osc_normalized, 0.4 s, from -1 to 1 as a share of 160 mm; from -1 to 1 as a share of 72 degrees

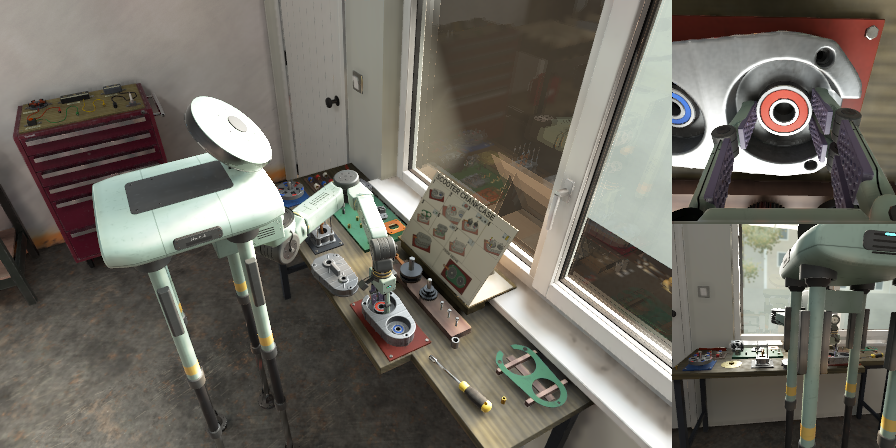R 495 -212 39, 0 0 -100, -1 100 0, 50. Base. Camera -81 -1151 1209, 33 73 -60, 90 -44 -4

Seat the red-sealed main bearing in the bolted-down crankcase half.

[0.005, 0.003, -0.013, -0.001, -0.002, 0.000, -0.01, 0.000, 0.000, 0.000]
